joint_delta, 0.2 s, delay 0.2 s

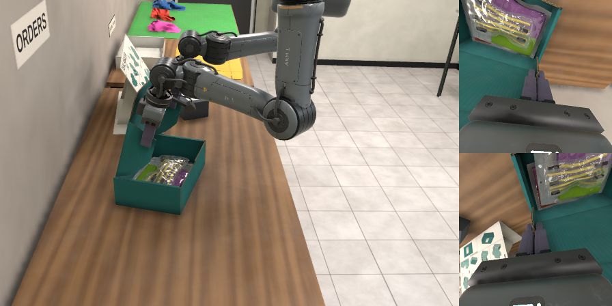R joints -9 15 -35 111 30 -83 17, 379 -139 222, 27 -2 -96, 16 99 2, 7. L joints -7 9 -32 108 35 -83 1, 396 124 222, 26 -2 -96, -3 100 -3, 6. Torso joints 683. Base. Camera 79 1286 863, 7 -87 -49, -99 -10 5

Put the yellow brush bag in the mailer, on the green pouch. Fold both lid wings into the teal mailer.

R445581369489633757531494 L351500513518470795516494 B500500500
